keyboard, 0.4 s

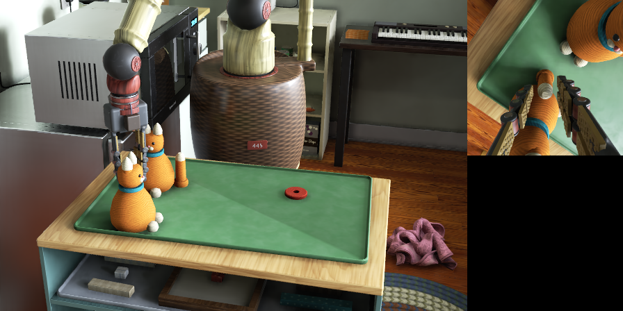R -246 705 1434, 1 100 0, 86 -1 51, 38. Camera 1628, 0 42 91, 100 0 0

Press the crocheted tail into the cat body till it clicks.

> a2 r82 w10
